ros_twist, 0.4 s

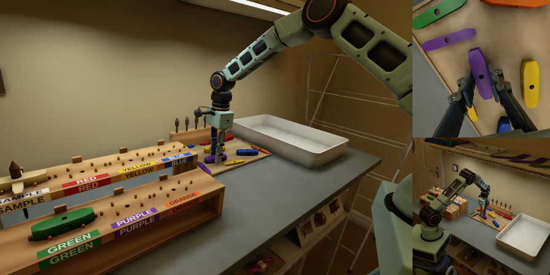R 583 -214 35, 0 0 -100, 86 -51 0, 25. Base. Camera 224 499 409, 46 -81 -36, -85 -52 7

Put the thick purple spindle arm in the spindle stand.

twist: {linear: {x: -0.002, y: 0.009, z: 0.098}, angular: {x: 0.00, y: 0.00, z: 0.00}}
gripper: {position: 0.000}
cmd_vel: {linear: {x: 0.000, y: 0.000}, angular: {z: 0.000}}
